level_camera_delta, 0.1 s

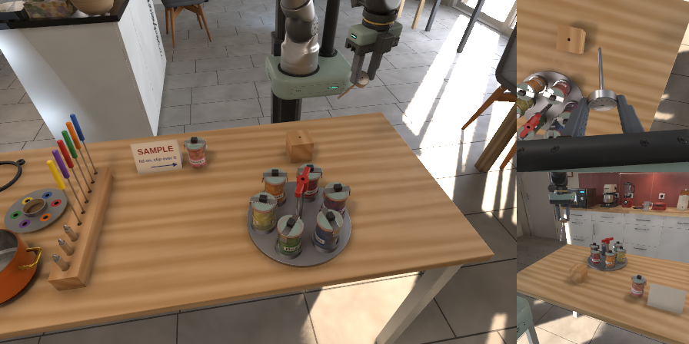R 246 361 695, -2 100 4, 91 0 42, 38. Base. Camera 667, -1 70 71, 100 2 0

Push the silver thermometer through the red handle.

R472489464486510495490 B500500500
